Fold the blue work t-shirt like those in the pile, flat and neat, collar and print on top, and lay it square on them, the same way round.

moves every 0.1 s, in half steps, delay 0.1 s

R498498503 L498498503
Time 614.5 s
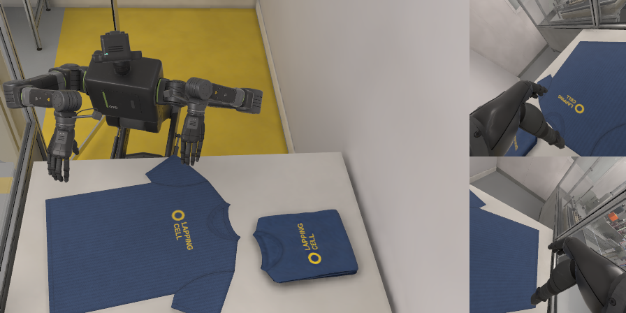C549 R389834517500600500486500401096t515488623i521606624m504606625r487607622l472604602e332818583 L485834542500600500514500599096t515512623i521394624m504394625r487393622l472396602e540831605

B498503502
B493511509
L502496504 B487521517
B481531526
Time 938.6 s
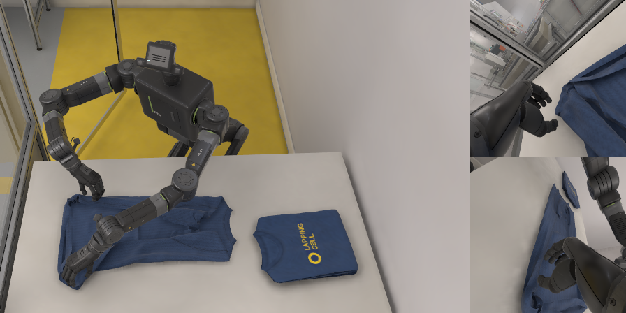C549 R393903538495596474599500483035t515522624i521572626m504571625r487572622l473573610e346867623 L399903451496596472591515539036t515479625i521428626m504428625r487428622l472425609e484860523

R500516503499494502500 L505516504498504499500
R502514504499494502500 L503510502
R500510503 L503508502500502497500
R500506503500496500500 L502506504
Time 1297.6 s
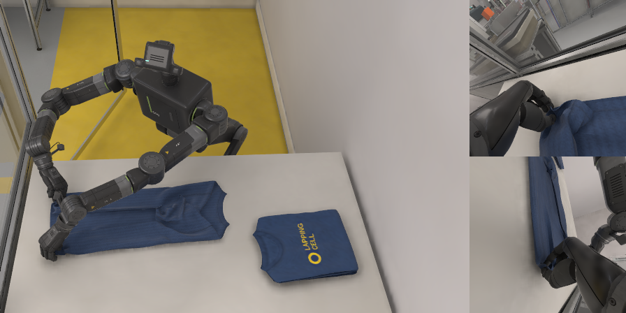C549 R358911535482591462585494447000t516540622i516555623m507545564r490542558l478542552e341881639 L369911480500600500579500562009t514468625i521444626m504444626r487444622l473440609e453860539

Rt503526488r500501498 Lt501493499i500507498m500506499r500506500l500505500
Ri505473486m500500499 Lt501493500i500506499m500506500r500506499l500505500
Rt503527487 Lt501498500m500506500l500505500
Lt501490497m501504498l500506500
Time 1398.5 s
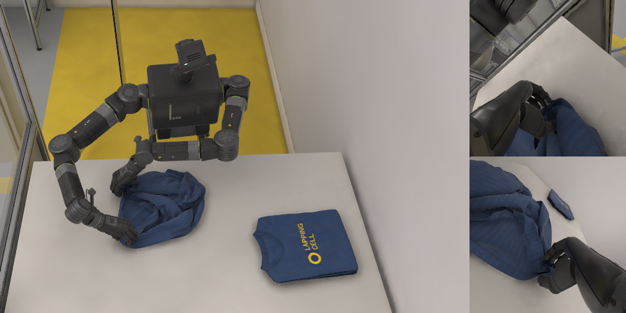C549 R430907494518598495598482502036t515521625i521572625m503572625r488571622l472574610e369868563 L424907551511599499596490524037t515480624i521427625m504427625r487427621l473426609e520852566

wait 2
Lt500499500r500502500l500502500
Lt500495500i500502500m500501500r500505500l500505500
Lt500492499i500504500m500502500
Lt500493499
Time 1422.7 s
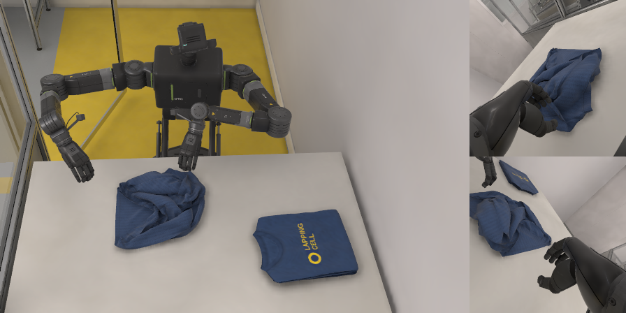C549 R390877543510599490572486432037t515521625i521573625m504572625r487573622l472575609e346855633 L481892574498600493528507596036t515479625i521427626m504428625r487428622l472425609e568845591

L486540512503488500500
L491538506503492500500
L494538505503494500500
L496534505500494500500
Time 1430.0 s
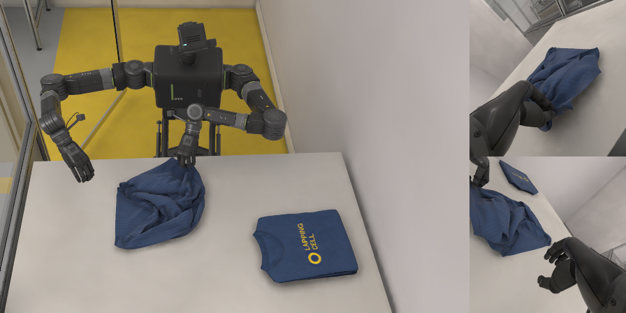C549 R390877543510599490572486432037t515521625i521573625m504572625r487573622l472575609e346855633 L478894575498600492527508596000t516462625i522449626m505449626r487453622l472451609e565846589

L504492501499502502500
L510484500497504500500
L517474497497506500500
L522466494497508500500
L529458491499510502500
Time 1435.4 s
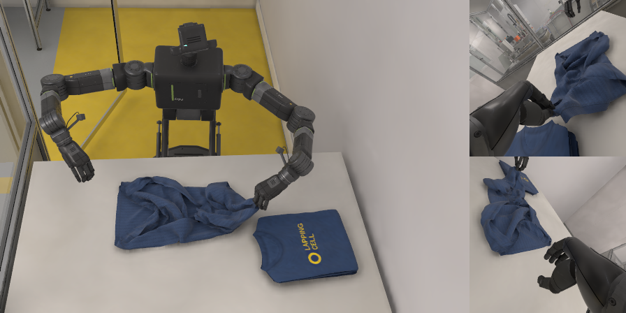C549 R390877543510599490572486432037t515521625i521573625m504572625r487573622l472575609e345855633 L553883524482598491586521546000t514455624i522449626m505452624r487453622l472451609e595859610

L528548533501502496500
L528546533502502497500
L528546530502502497500e519510528
L525546530502502497500
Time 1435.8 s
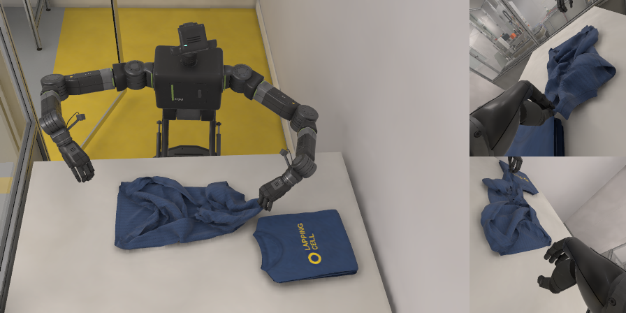C549 R390877543510599490572486432037t515521625i521573625m504572625r487573622l472575609e345855633 L559893530484598492587518545000t514455624i522449626m505452624r487453622l472451609e600863616

L523542529502502497500
L518538526502502497500
L516532522
L513528519501502498500
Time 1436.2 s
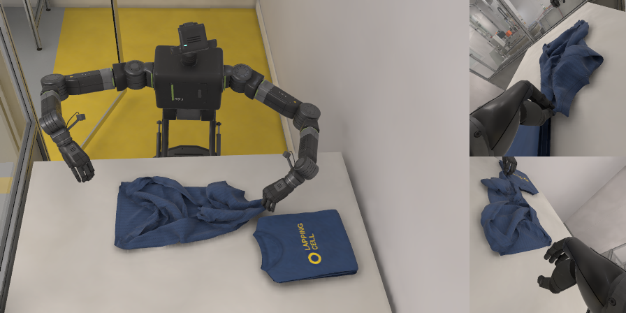C549 R390877543510599490572486432037t515521625i521573625m504572625r487573622l472575609e345855633 L563902535486599494588515544000t514455624i522449626m505452624r487453622l472451609e603865621

L512522518
L508516513501500498500
L505512511500500497500
hold
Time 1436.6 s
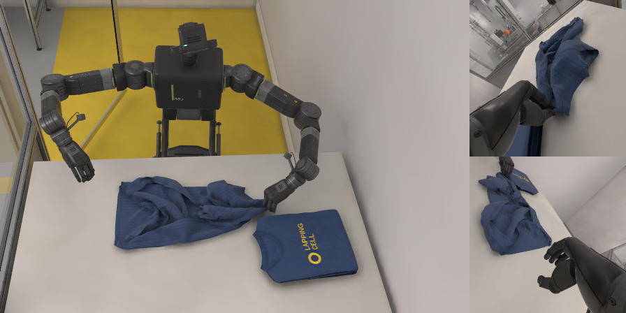C549 R390877543510599490572486432037t515521625i521573625m504572625r487573622l472575609e345855633 L565906538487599494589514544000t514455624i522449626m505452624r487453622l472451609e605867624

hold
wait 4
R509498504t500499500i500501500m500502500r500502500l500501500
R521498508t500498500l500502500
R533498512500502500500i500501500
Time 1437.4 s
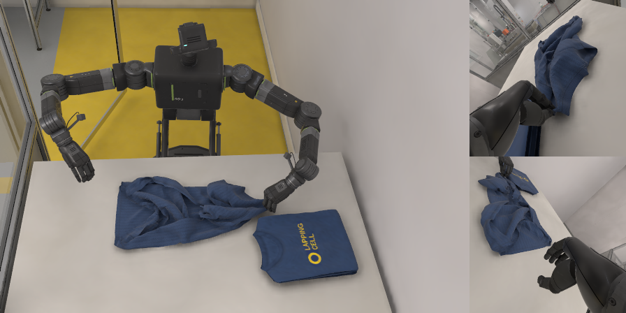C549 R390877543510599490572486432037t515521625i521573625m504573625r487573622l472575609e345855633 L565907538488599494589514544000t514455624i522449626m505452624r487453622l472451609e605867625

R544498514
R557498517502502501500
R568498519502502501500
R579500520502504501500
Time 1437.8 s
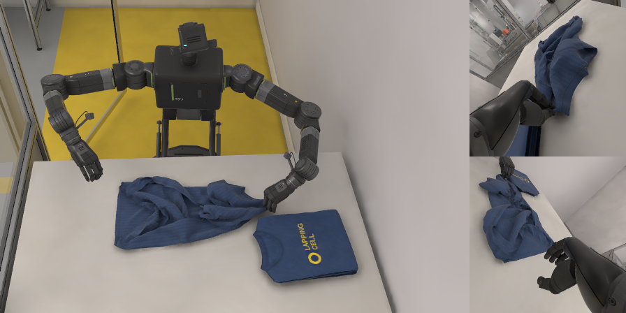C549 R399877546510599491571487431040t515519625i521574625m504574625r487575622l472577609e346855633 L565907538488599494589514544000t514455624i522449626m505452624r487453622l472451609e605867625

R590500523
R598502524502504501500
R602504527502504501500e518494458
R603506525502504501500e521494454
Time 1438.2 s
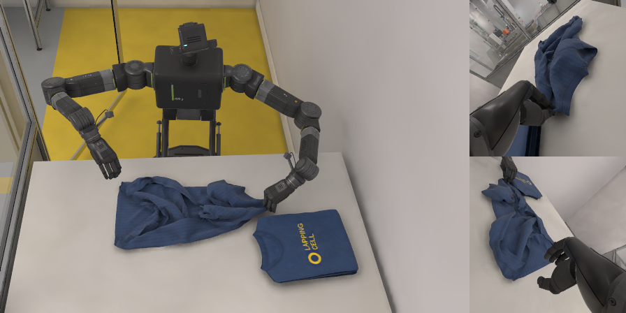C549 R416878550508599491569488429040t515519625i521574625m504574625r487575622l472577609e348856628 L565907538488599494589514544000t514455624i522449626m505452624r487453622l472451609e605867625

R603504525500504500500e530494445
R604506523502504501500e539492437
R602508522502504501500
R602508522502504501500
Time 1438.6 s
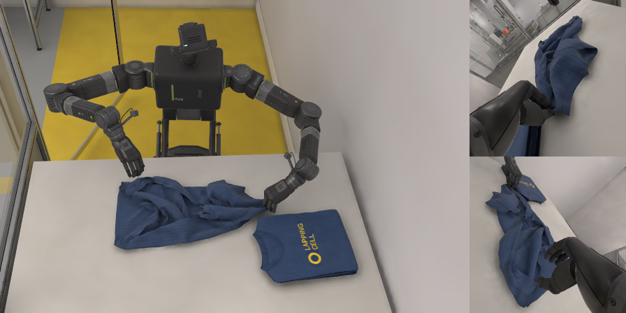C549 R437879554507599492567490427040t515519625i521574625m504574625r487575622l472577609e353854617 L565907538488599494589514544000t514455624i522449626m505452624r487453622l472451609e605867625

R604510521502506501500
R602508519
R600508518500504500500
R600512518500504500500
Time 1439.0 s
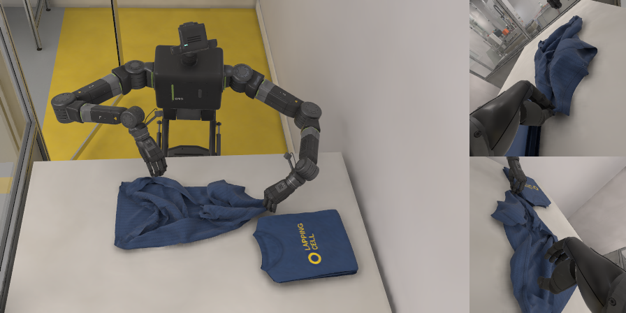C549 R457881558506600493565491425040t515519625i521574625m504574625r487575622l472577609e365853602 L566907538488599494589514544000t514455624i522449626m505452624r487453622l472451609e605867625

R600516518502504501500e586492436
R600520518502504501500
R601524517
R598526514500504500500
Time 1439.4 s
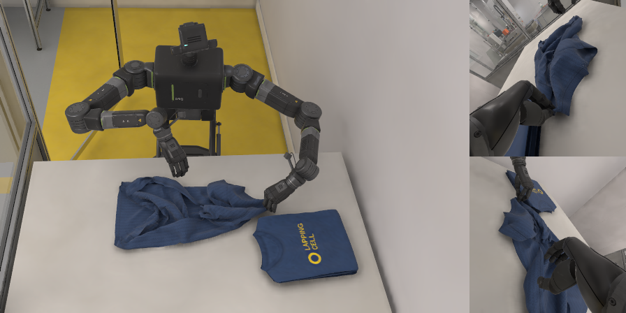C549 R478885561505600494563493423040t515519625i521574625m504574625r487575622l472577609e382852589 L566907538487599494589514544000t514455624i522449626m505452624r487453622l472451609e605867625

R598530514500504500500
R594532514502504501500e599508468
R589532513e594508476
R577526509500502500500
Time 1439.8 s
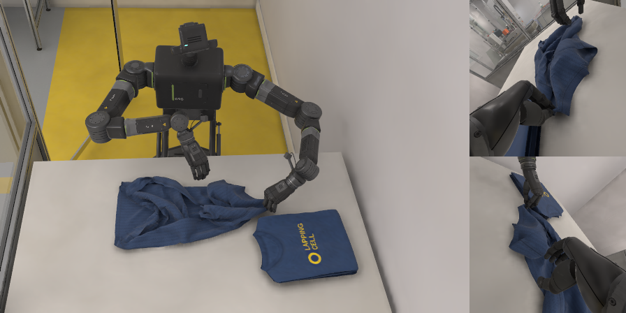C549 R498891564504600495561494421040t515519625i521574625m504574625r487575622l472577609e402854581 L566907538487599494589514544000t514455624i522449626m505452624r487453622l472451609e605867625

R567524509500504500500
R556522508
R547518507
R535514506
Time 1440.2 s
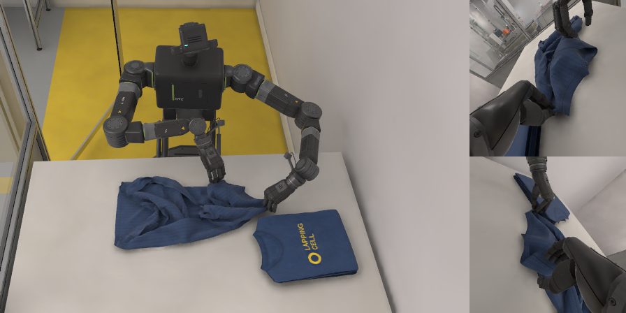C549 R513897565503600496559495420040t515519625i521574625m504574625r487575622l472577609e417856579 L566907538487599494589514544000t514455624i522449626m505452624r487453622l472451609e605867625

R524508505
R513504502
hold
hold
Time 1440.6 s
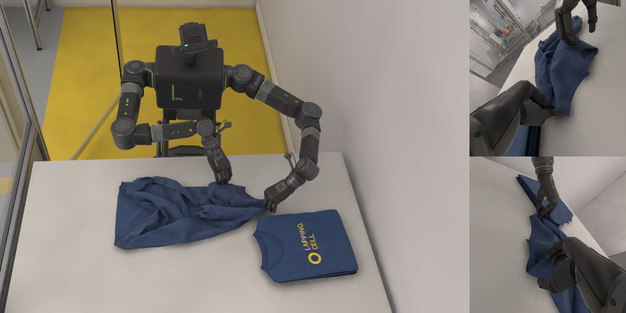C549 R518899566503600496559495420040t515519625i521574625m504574625r487575622l472577609e423858578 L566907538487599494589514544000t514455624i522449626m505452624r487453622l472451609e605867625

hold
R496498502500502500500
hold
R496504502
R496510499
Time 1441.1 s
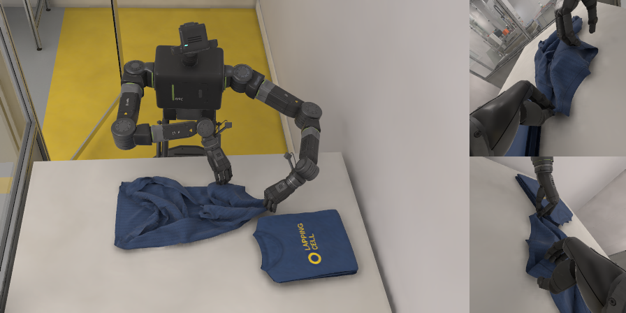C549 R518899566503600496559495419040t515519625i521574625m504574625r487575622l472577609e423858578 L566907538487599494589514544000t514455624i522449626m505452624r487453622l472451609e605867625

R494520498
R492524497
R490526497e494510501
R490526497
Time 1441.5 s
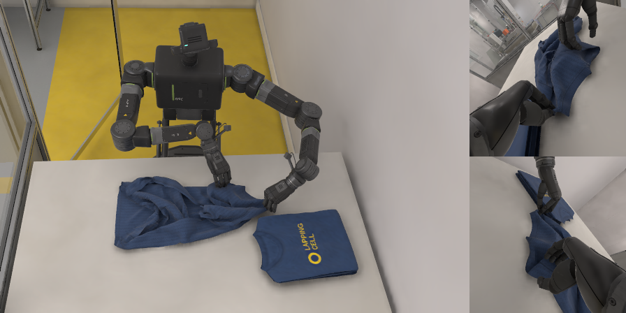C549 R517904565503600496559495419040t515519625i521574625m504574625r487575622l472577609e422860579 L566907538487599494589514544000t514455624i522449626m505452624r487453622l472451609e605867625

R492522497
R494518498
hold
hold
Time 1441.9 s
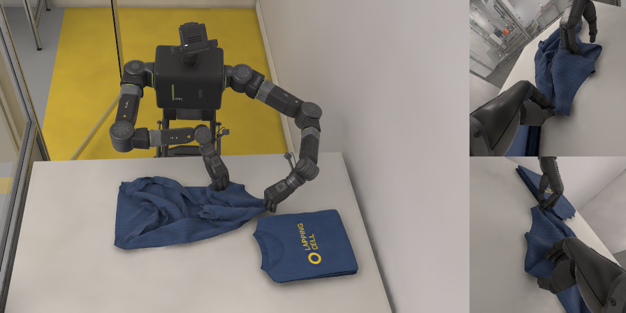C549 R516908564503600496559495419040t515519625i521574625m504574625r488575622l472577609e421862579 L566907538487599494589514544000t514455624i522449626m505452624r487453622l472451609e605867625

hold
Rr500501500
R499502502
hold
R499502502
R497502500
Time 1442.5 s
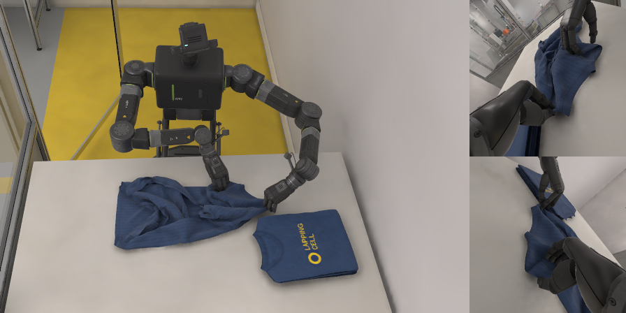C549 R516909564503600496559495419040t515519625i521574625m504574625r488575622l472577609e420863579 L566907538487599494589514544000t514455624i522449626m505452624r487453622l472451609e605867625

hold
R497502500m500501500
R499502502
R499504502
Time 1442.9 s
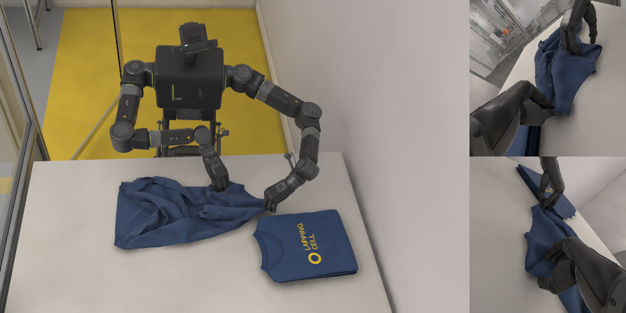C549 R516909564503600495559495419040t515519625i521574625m504574625r488575622l472577609e420863579 L566907538487599494589514544000t514455624i522449626m505452624r487453622l472451609e605867625

hold
hold
Rr499500500
R498504503m500501501
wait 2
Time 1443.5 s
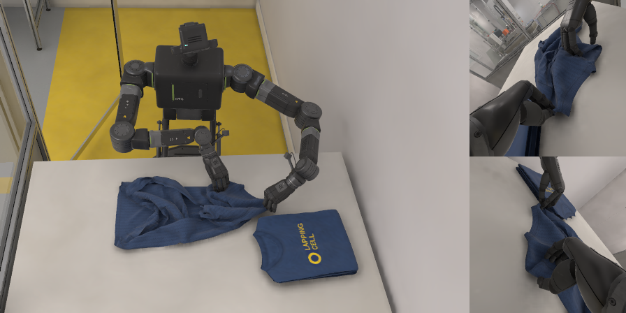C549 R516909564503600495559494419040t515519625i521574625m504574625r487575621l472577609e420863579 L566907538487599494589514544000t514455624i522449626m505452624r487453622l472451609e605867625

R497502500r501500500
hold
Rr500500501
Rr500500501
hold
R498504503498502499500
R498506503496502495500
R498506503496500495500
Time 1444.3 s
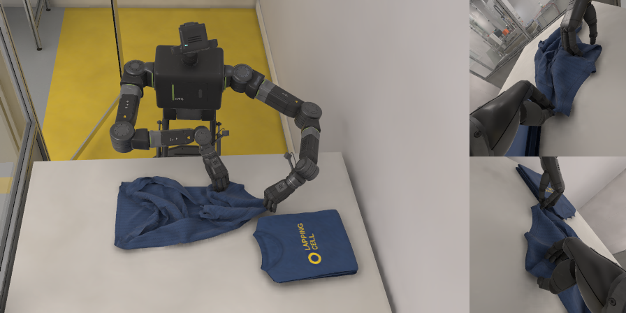C549 R516909564503600494559493419040t515519625i521574625m504574625r488575622l472577609e420864579 L566907538487599494589514544000t514455624i522449626m505452624r487453622l472451609e605867625

R496504502495500496500
R496504502495500496500m499501501
R496506502496500495500
hold
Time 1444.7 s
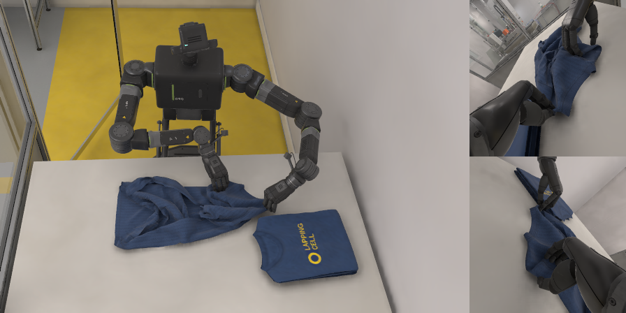C549 R516910564506599490558488419040t515519625i521574625m504574625r488575622l472577609e419865579 L566907538487599494589514544000t514455624i522449626m505452624r487453622l472451609e605867625

hold
Rm500502500r499501500
R497506500
hold
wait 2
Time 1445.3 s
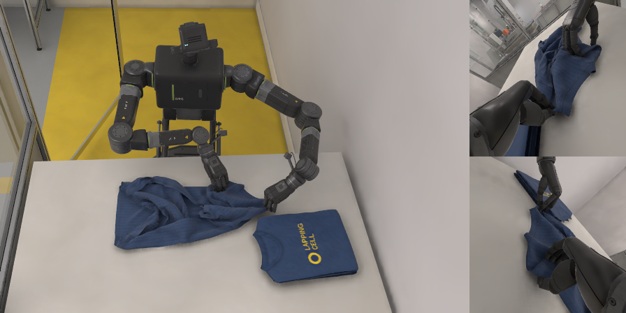C549 R516910564508599489558486420040t515519625i521574625m504574625r487575621l472577609e418866579 L566907538487599494589514544000t514455624i522449626m505452624r487453622l472451609e605867625

R497506500m501502501r500500501
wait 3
Rt500506500i500496501m500496501r500495500l500495500
Ri500496500m500496500
Rt500506500i500495500m500495500r500495500l500495500
Rt500505500i500494500m500495500r500495500l500495500
Rt500505500r500495500l500495500
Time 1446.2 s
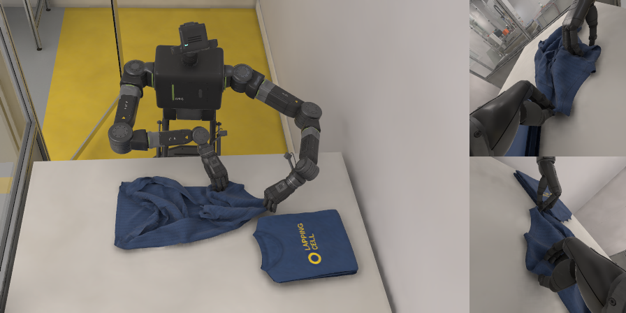C549 R517910564508599488558486420031t515525625i521570625m504571625r488571622l472572609e419866579 L566907538487599494589514544000t514455624i522449626m505452624r487453622l472451609e605867625

Rt500505500i500494500m500495500r500495500l500495500
Rt500505500i500494500m500495500r500495500l500495500
Rt500505500i500494500m500495500r500495500l500495500
Rt500505499i500494499m500496500r500495500l501495500
